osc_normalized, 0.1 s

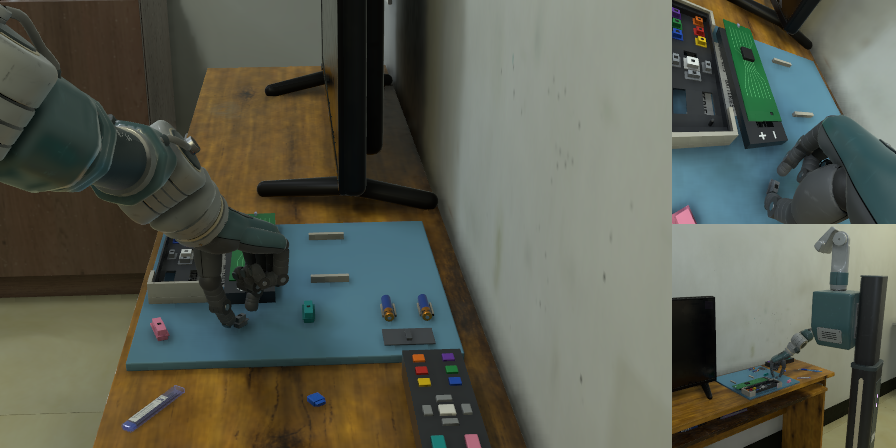R 426 -140 32, 5 5 -100, 81 58 7, 10, tips 15 29 124, 15 65 126, 6 44 74, -10 40 66, -21 39 60. Base. Camera 253 -1047 516, 27 88 -39, 95 -30 -1

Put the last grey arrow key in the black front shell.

[-0.002, 0.001, -0.004, -0.005, -0.001, -0.006, 0.80, 0.000, 0.000, 0.000, 0.000, 0.000, 0.000, 0.000, 0.000, 0.000, 0.000, 0.000, 0.000, 0.000, 0.000, 0.000, 0.000, 0.000, 0.000]
